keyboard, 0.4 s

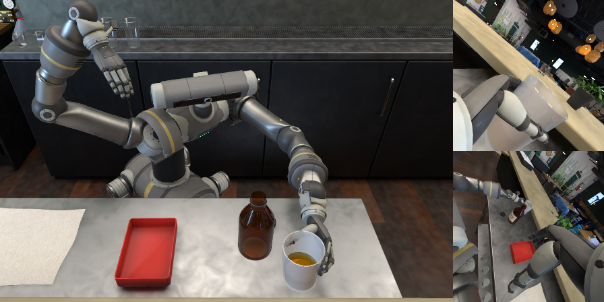R -295 458 866, 0 100 0, 70 0 -71, 81, tips 13 -10 103, 18 89 104, 3 90 105, -11 90 102, -24 88 86. L 184 707 493, -69 15 -71, -71 2 70, 81, tips 11 11 103, 17 -90 104, 3 -87 105, -11 -86 102, -23 -84 88. Camera 838, 0 62 78, 100 0 0

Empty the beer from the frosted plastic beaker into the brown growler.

L> d8 r56 w44 k1 q3 l9 x9 middle 0 -1 1
